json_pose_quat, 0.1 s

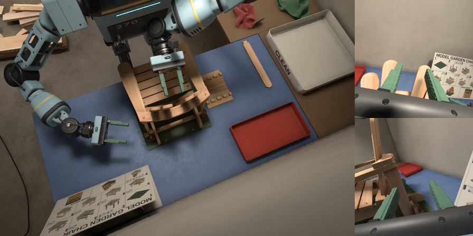R 518 -219 176, 44 89 -7, 89 -45 -3, 60. L 497 2 381, 95 -13 -28, -12 -99 4, 46. Base. Camera 782 -126 1112, -25 13 -96, 38 93 3
{"right": {"position": [0.518, -0.219, 0.176], "rotation": [0.368, -0.629, -0.376, -0.572], "gripper": 0.060}, "left": {"position": [0.497, 0.002, 0.381], "rotation": [0.053, 0.800, -0.037, 0.597], "gripper": 0.046}, "base": [0.000, 0.000, 0.000]}

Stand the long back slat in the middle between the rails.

{"right": {"rotation": [0.368, -0.630, -0.376, -0.572]}, "left": {"position": [0.486, 0.052, 0.364], "rotation": [0.051, 0.833, -0.036, 0.550], "gripper": 0.050}}
